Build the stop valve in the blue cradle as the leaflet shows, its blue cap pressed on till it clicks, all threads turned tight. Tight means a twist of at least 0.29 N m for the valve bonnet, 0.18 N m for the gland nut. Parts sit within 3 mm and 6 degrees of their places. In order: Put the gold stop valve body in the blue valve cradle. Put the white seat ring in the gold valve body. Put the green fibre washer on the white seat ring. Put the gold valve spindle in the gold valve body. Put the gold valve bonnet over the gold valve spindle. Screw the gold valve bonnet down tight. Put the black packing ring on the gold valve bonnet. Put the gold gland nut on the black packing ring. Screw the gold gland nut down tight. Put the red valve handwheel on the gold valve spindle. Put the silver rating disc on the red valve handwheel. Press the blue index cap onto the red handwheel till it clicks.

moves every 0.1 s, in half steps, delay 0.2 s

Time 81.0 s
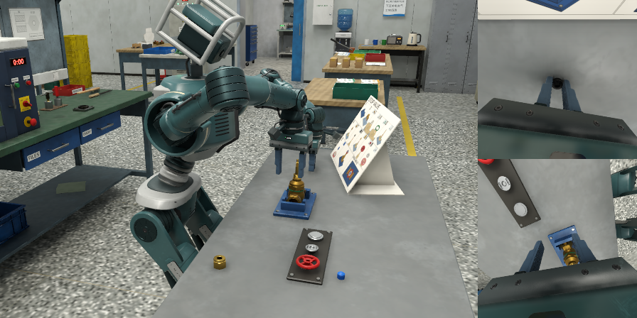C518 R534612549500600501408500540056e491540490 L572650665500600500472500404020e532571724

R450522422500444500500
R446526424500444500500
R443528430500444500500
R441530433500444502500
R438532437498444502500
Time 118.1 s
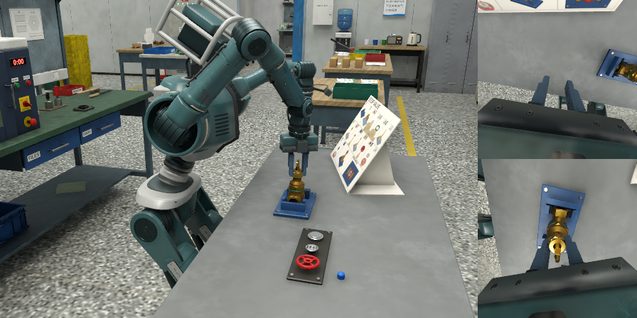C518 R545623583500600500599500513030e507517545 L558606649500600500471500404032e535560720

hold
hold
hold
hold
R500500500500498500500
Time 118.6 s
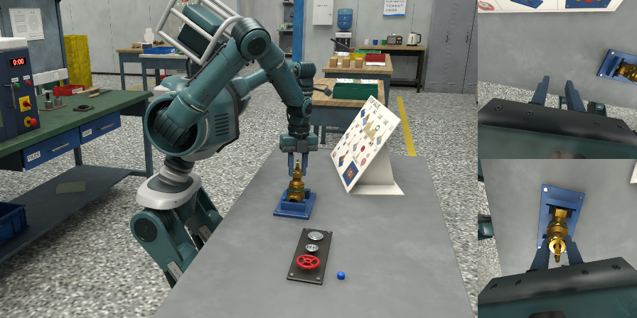C518 R545624583500600500599500513030e507517545 L558606649500600500471500404032e535560720

R500500500
R500500500500476500500
R500500500500434500500
R500502500500404502500
R500502500500396502500
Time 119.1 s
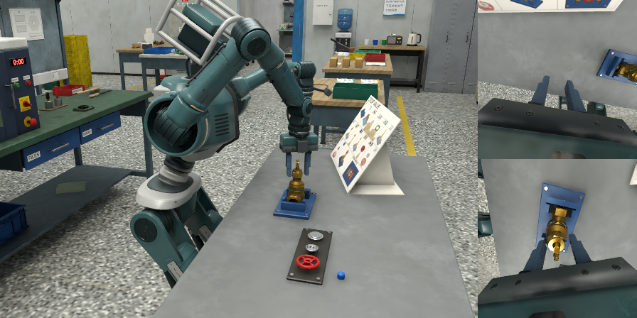C518 R545623582500600500598500520046e507517544 L558606649500600500471500404032e535560720

R500500502500396500500
R500500502502396500500
R498500500502396500500
R500500500500396500500
R500500502500394500500
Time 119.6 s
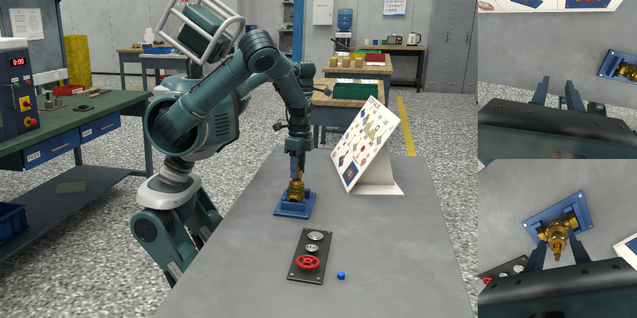C518 R545623583500600500550500587046e512524532 L558606649500600500471500404032e535560720

R500500502500394500500e511528475
R500500500502396500500
R498500500502396502500
R500502500500396502500e511528481
R500502500500396500500
